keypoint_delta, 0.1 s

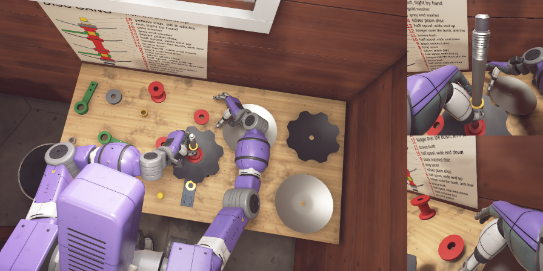R 59 1266 438, -57 82 -2, -3 0 100, 96, tips 15 -12 123, 24 106 124, 7 106 126, -10 40 66. L -36 1138 264, 55 83 -3, 2 -5 -100, 13, tips 16 -27 124, 15 -66 125, 7 -45 63, -10 -43 56. Base. Camera 1349, 0 97 26, 100 0 0

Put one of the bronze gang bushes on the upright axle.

R500500500t500500499i500500500m500500500r500500499 L500551499500501513500499487t502485496i502515496m500500500r500501500 B500500500
